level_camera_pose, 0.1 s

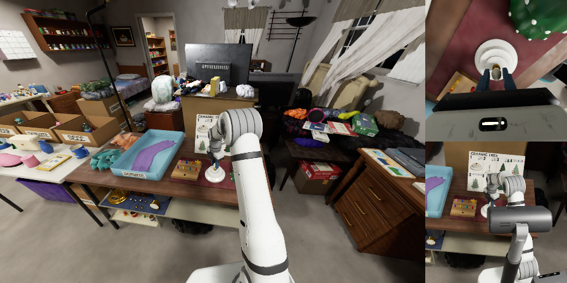R 15 622 639, 0 100 -1, 60 -1 -80, 28. Camera 715, 0 57 82, 100 0 0
R504655410500600499560499420028

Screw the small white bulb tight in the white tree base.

R504655410500600499591499458028
